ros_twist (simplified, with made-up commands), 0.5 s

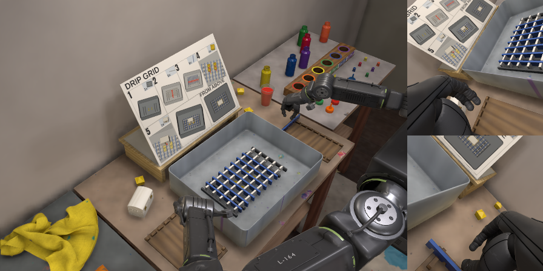R 560 -323 86, 0 1 -100, 98 17 1, 6, tips 12 26 104, 13 53 106, 5 36 63, -9 34 55, -18 33 50. L 450 293 162, 0 0 -100, -87 49 0, 44, tips 12 -11 104, 20 -67 105, 5 -68 105, -8 -34 55, -18 -33 50. Base. Camera 14 691 1060, 50 -51 -70, -71 -70 0

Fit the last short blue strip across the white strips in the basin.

right_twist: {linear: {x: 0.002, y: -0.010, z: -0.038}, angular: {x: 0.00, y: 0.00, z: -0.15}}
right_gripper: {position: 0.006}
right_thumb: {thumb_x: 0.000, thumb_y: 0.000, thumb_z: 0.000}
right_index: {index_x: 0.000, index_y: 0.000, index_z: 0.000}
right_middle: {middle_x: 0.000, middle_y: 0.000, middle_z: 0.000}
right_ring: {ring_x: 0.000, ring_y: 0.000, ring_z: 0.000}
right_little: {little_x: 0.000, little_y: 0.000, little_z: 0.000}
left_twist: {linear: {x: 0.000, y: 0.000, z: 0.000}, angular: {x: 0.00, y: 0.00, z: 0.00}}
left_gripper: {position: 0.044}
left_thumb: {thumb_x: 0.000, thumb_y: 0.000, thumb_z: 0.000}
left_index: {index_x: 0.000, index_y: 0.000, index_z: 0.000}
left_middle: {middle_x: 0.000, middle_y: 0.000, middle_z: 0.000}
left_ring: {ring_x: 0.000, ring_y: 0.000, ring_z: 0.000}
left_little: {little_x: 0.000, little_y: 0.000, little_z: 0.000}
cmd_vel: {linear: {x: 0.000, y: 0.000}, angular: {z: 0.000}}
